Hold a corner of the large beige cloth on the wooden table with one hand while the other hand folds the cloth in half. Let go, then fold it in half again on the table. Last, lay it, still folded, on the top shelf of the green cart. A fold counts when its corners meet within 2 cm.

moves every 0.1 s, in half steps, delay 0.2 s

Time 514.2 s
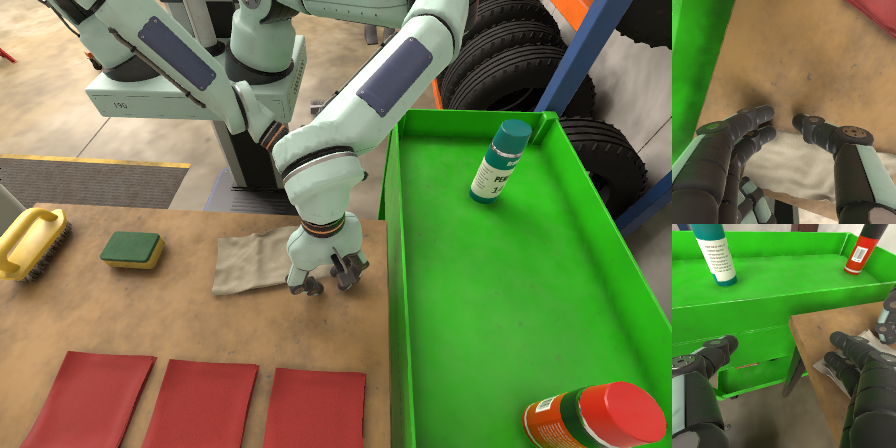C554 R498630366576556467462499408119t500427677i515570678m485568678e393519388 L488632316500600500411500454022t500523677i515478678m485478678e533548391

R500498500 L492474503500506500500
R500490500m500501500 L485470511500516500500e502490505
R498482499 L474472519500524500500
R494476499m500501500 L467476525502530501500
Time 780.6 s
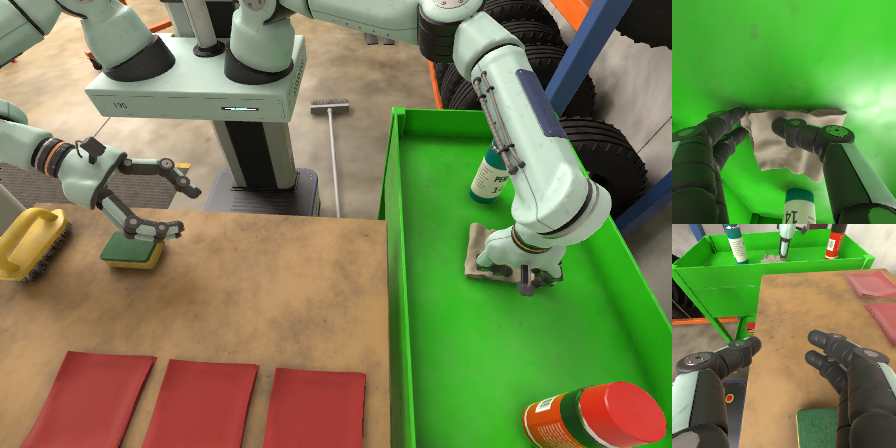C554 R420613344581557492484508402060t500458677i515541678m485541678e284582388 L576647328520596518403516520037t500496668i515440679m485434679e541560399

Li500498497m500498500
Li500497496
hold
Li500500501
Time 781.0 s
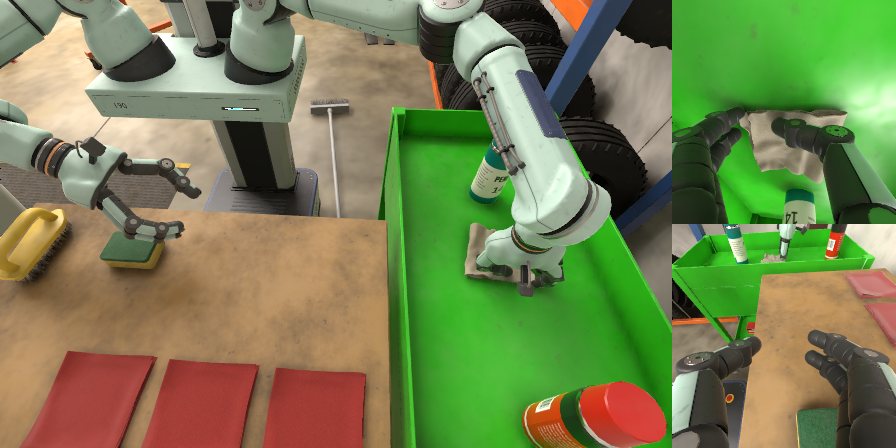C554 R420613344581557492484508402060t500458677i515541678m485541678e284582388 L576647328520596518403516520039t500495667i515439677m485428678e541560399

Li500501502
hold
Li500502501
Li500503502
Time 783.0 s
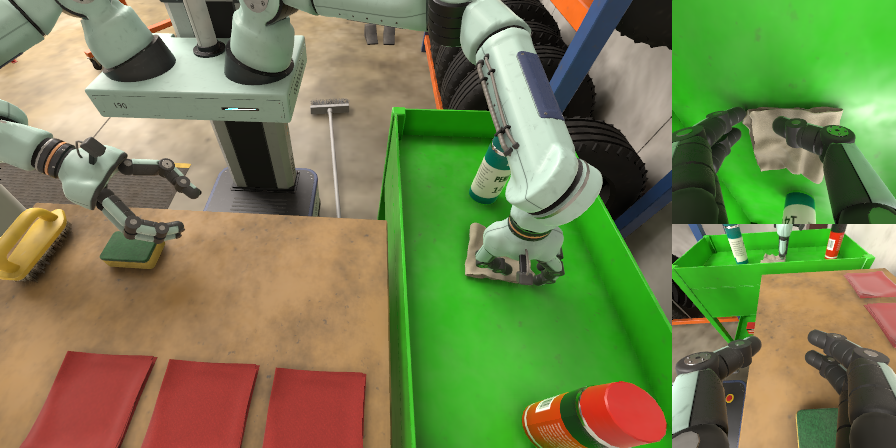C554 R420613344581557492484508402060t500458677i515541678m485541678e284582388 L575644329519598510403517519040t500497668i515440678m485428678e545555406

L494490504502498510500
L493494506501498507500
L493496506501498507500
L493498506
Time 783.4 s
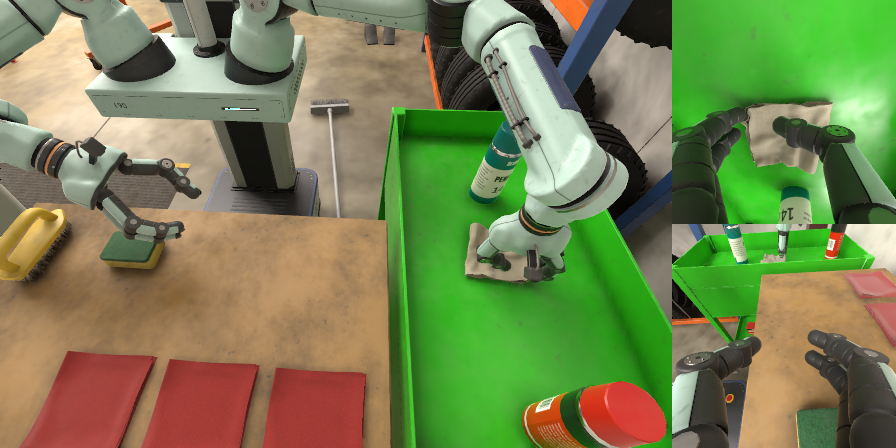C554 R420613344581557492484508402060t500458677i515541678m485541678e284582388 L574642329512599512402510518040t500497668i515440678m485428678e545555405

L494500504500500504500
L495502502501500503500
L497504503
L497504501
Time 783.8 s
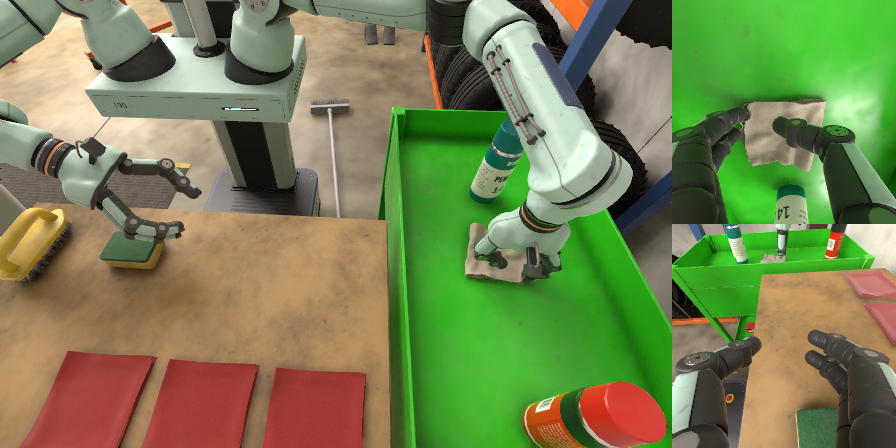C554 R420613344581557492484508402060t500458677i515541678m485541678e284582388 L572642330508599512402505517040t500497668i515440678m485428678e545555406

hold
hold
L503496497
L509492495
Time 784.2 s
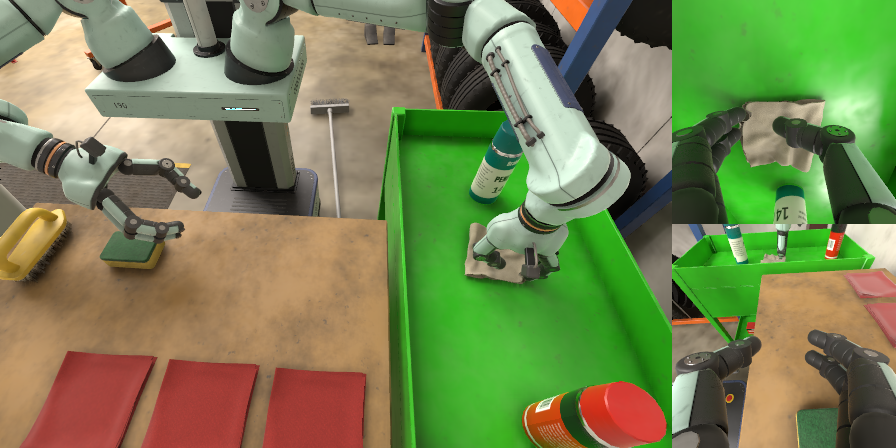C554 R420613344581557492484508402060t500458677i515541678m485541678e284582388 L572642331507599513402505517040t500497668i515440678m485428678e545556406

L514490493497500501500
L517488490496500500500
L526484489493500501500
L535480489491500501500
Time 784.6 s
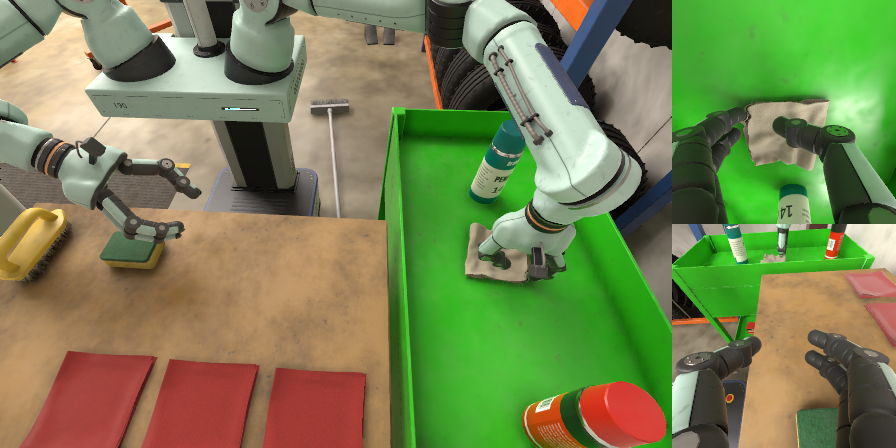C554 R420613344581557492484508402060t500458677i515541678m485541678e284582388 L574641330507599512402505517040t500497668i515440678m485428678e544556405

L544482495488500502500e508510512
L550486500488500503500
L554494506488500502500
L552498505489500500500
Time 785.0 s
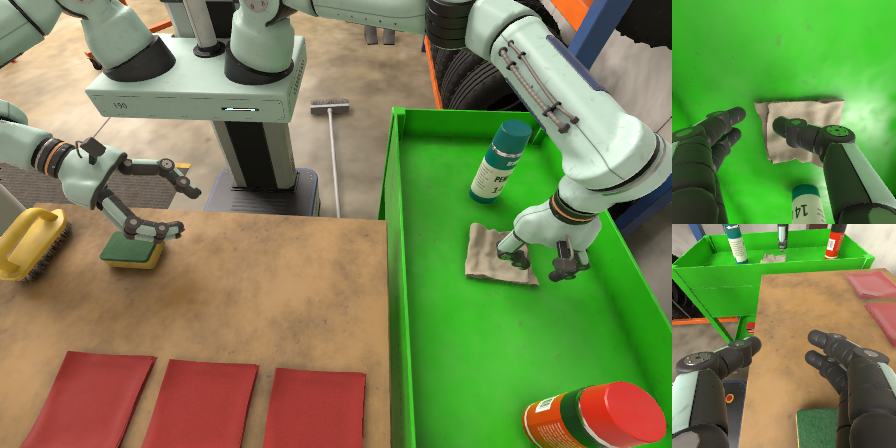C554 R420613344581557492484508402060t500458677i515541678m485541678e284582388 L581637328506600506402505517040t500497668i515440678m485428678e545556406

L543504506
L534506506497500497500
L520504504
hold
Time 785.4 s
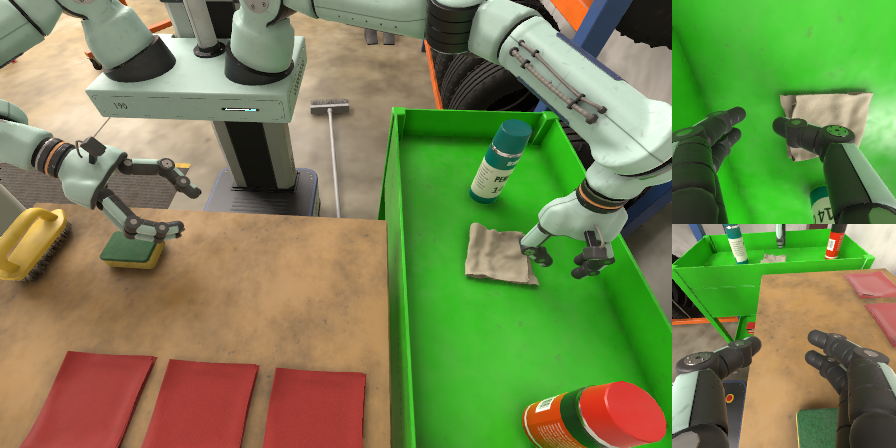C554 R420613344581557492484508402060t500458677i515541678m485541678e284582388 L591637329505600499402505517040t500497668i515440678m485428678e546559407

L500500500
hold
hold
L499498502498494499500
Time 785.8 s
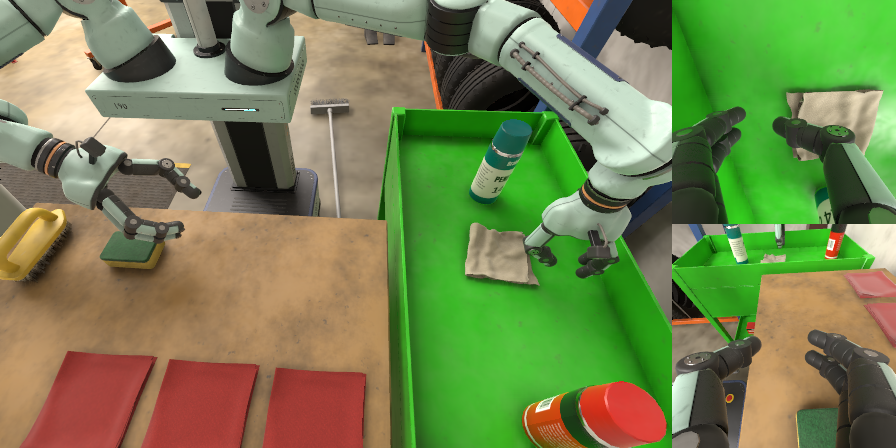C554 R420613344581557492484508402060t500458677i515541678m485541678e284582388 L594638329506600499402506517040t500497668i515440678m485428678e546560407

L497498501496488498500
L498496504496478498500
L498496506496472498500
L496496505494466498500
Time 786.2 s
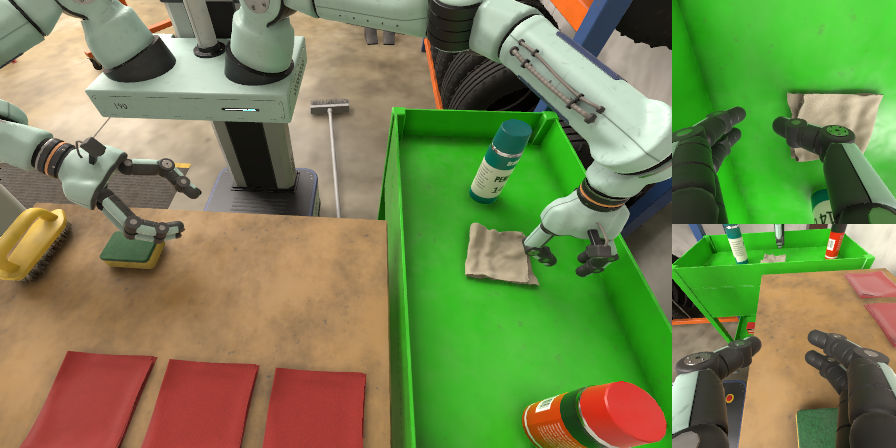C554 R420613344581557492484508402060t500458677i515541678m485541678e284582388 L594638329507600498401507513040t500497668i515440678m485428678e546559408

L495496507494464498500
L497496507494464498500
L497494507494466498500
L495494507495466496500
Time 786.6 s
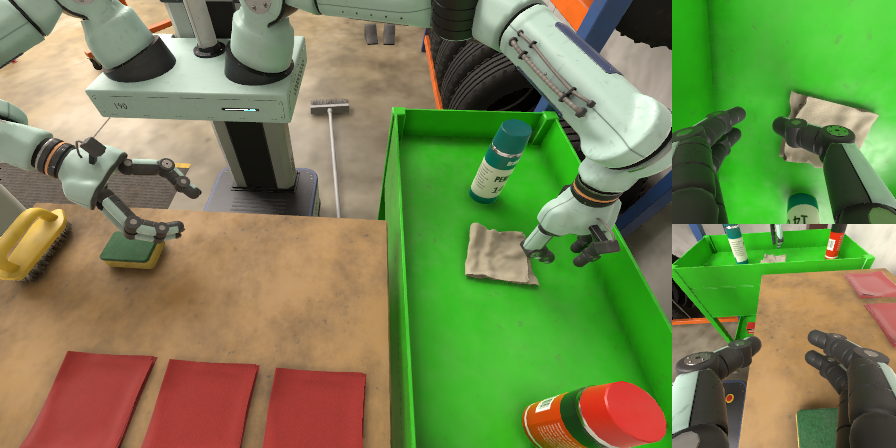C554 R420613344581557492484508402060t500458677i515541678m485541678e284582388 L593637331510599497402509485040t500497668i515440678m485428678e548556412

L495496507494464498500
L498496506494464498500
L498496506494466498500
L496494505493466497500e504484511
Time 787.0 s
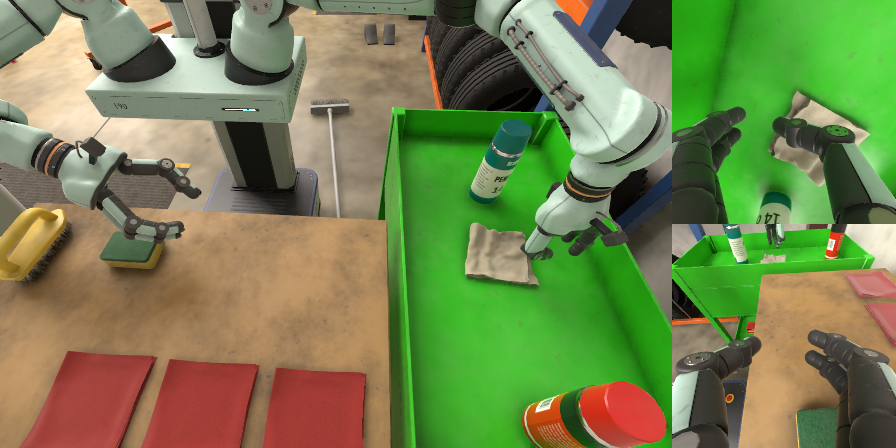C554 R420613344581557492484508402060t500458677i515541678m485541678e284582388 L592636332513599496409511460040t500497668i515440678m485428678e549551415

L495496507493466497500
L495500507493466497500
L498500506491466496500
L497502507491466496500
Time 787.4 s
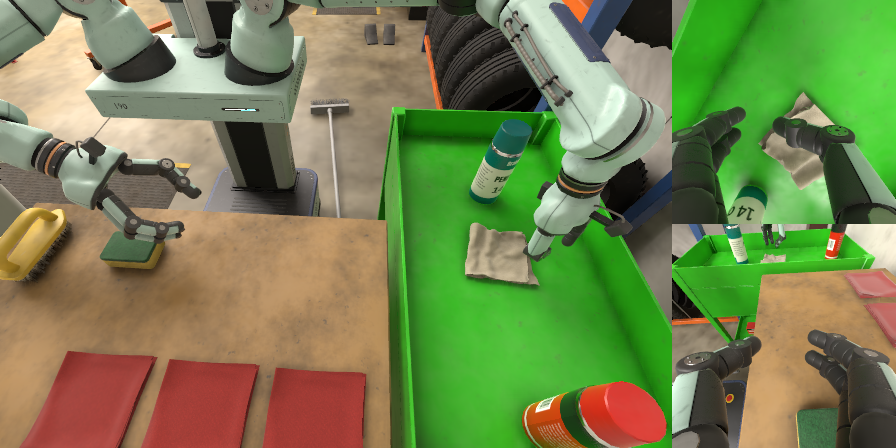C554 R420613344581557492484508402060t500458677i515541678m485541678e284582388 L591635333517598495422510438040t500497668i515440678m485428678e550547418

L495502507489466495500
L495502507489466495500
L496500505491466496500e500486511
L496500505491466496500
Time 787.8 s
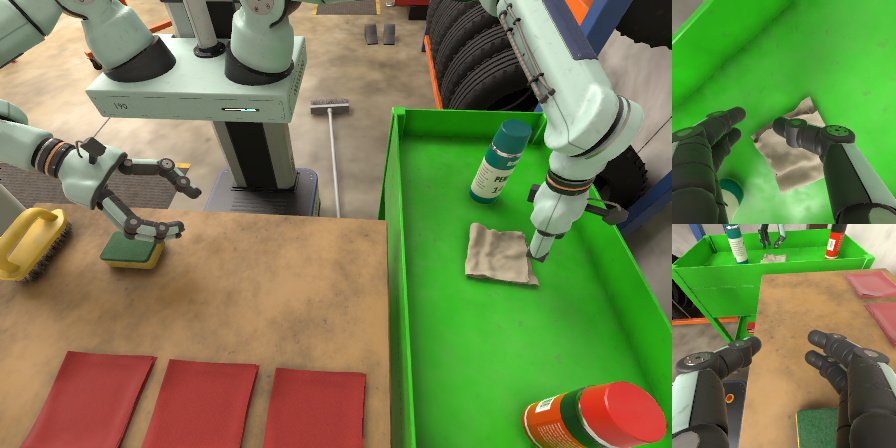C554 R420613344581557492484508402060t500458677i515541678m485541678e284582388 L591636334522597492441507420040t500497668i515440678m485428678e550543420

L496502505489466495500
L495502507489466495500
L495502507491466496500
L496502505491466496500
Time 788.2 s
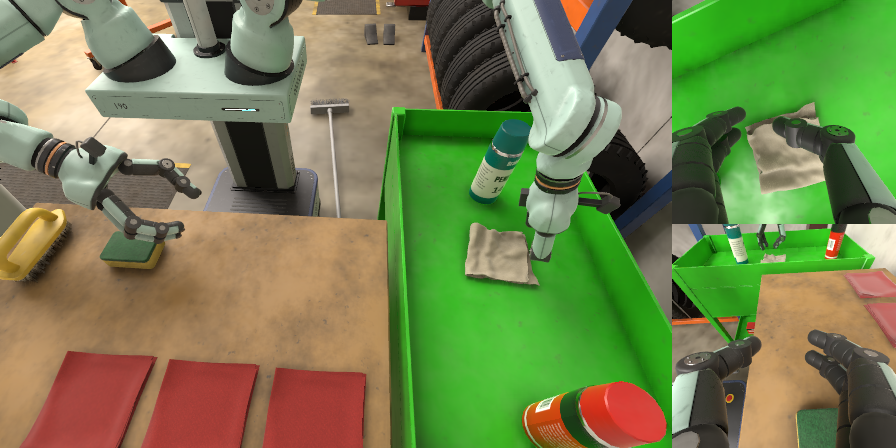C554 R420613344581557492484508402060t500458677i515541678m485541678e284582388 L590636335528596491463502407040t500497668i515440678m485428678e549539422

L496502505491468496500
L497500503493476497500
L498500504496486498500
L501500503498492499500
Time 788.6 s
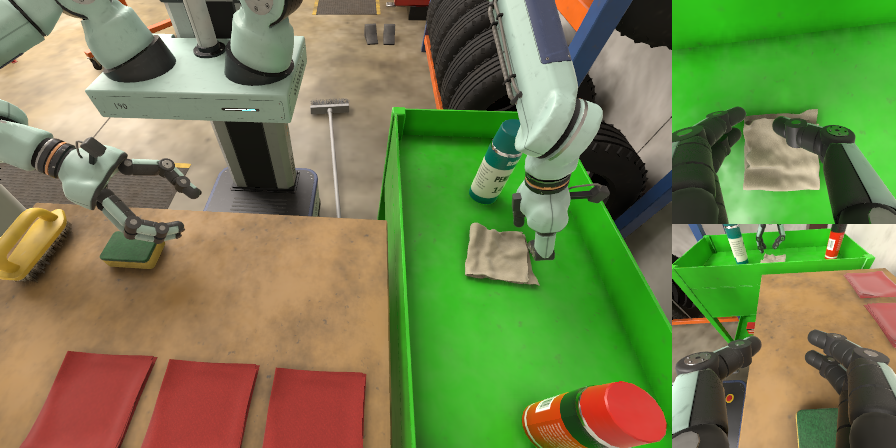C554 R420613344581557492484508402060t500458677i515541678m485541678e284582388 L589636336532594492487496401040t500497668i515440678m485428678e548535421

hold
hold
Lt500511506i500511500m500510500
Lt500520507i500520500m500521502
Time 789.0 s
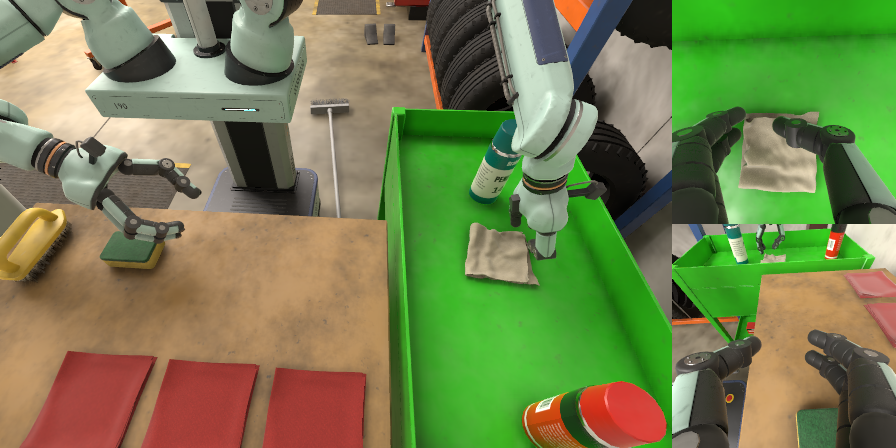C554 R420613344581557492484508402060t500458677i515541678m485541678e284582388 L589637337533594492492495400040t500497668i515440678m485428678e548534421

Lt500519505i500519499m500521501
Lt500518503i500514500m500521500
Lt500518502i500507500m500521499
Lt500519501i500503500m500520497
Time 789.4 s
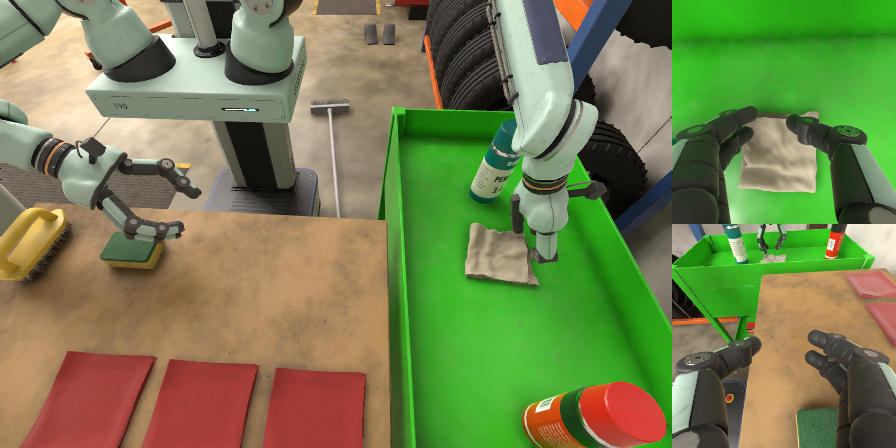C554 R420613344581557492484508402060t500458677i515541678m485541678e284582388 L589636337533594492492495400040t500516675i515459678m485448680e547534421

Lm500520496
Lm500520495
Lm500519494
Lm500518493
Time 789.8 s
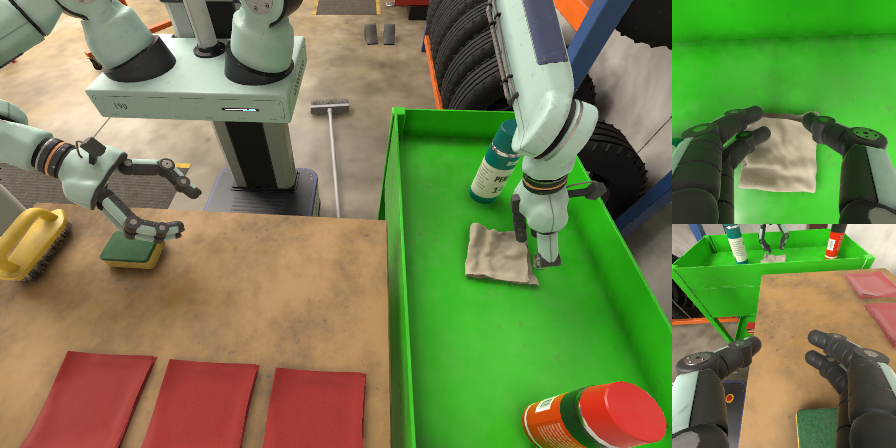C554 R420613344581557492484508402060t500458677i515541678m485541678e284582388 L589637337533594492492495400046t500537677i515463678m485474676e548534421

Lm500518492
Lm500516493
L498500499m500514493
L496504500m500510495
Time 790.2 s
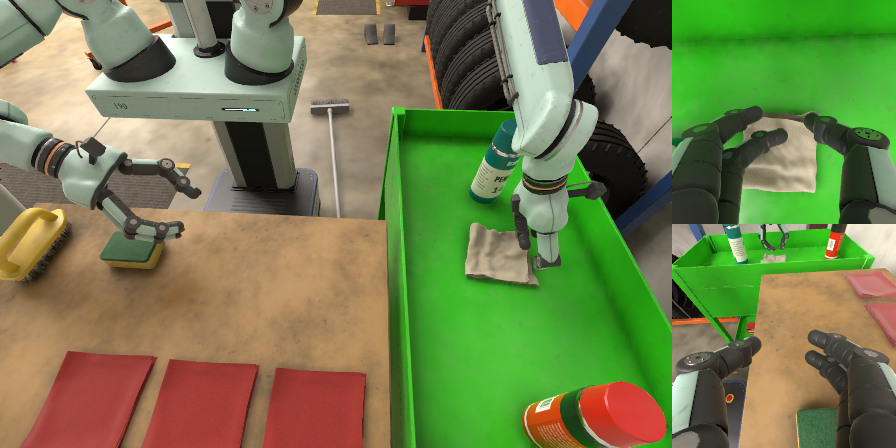C554 R420613344581557492484508402060t500458677i515541678m485541678e284582388 L589637337533594492492495400035t500538676i515463678m485497667e548534421

L491510501
L484518502
L480524502
L480526502498498499500e504510502
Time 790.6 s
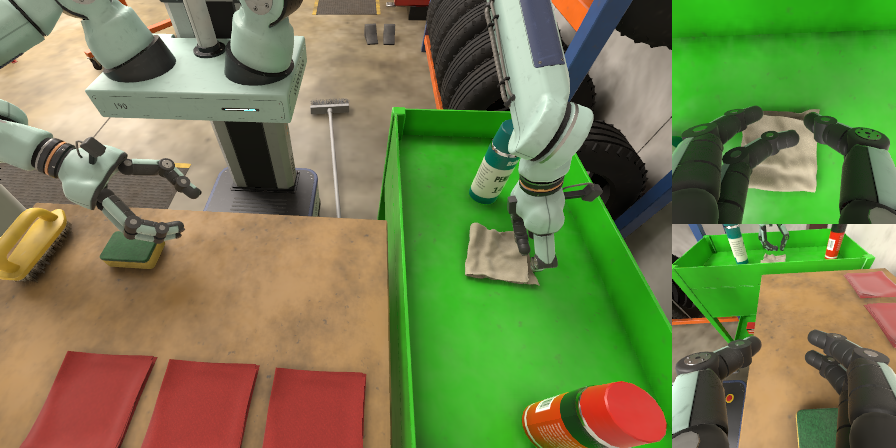C554 R420613344581557492484508402060t500458677i515541678m485541678e284582388 L589638337533594492492495400029t500538676i515463678m485508662e547534420

L482524501
L490520502
L496516500
L497514501
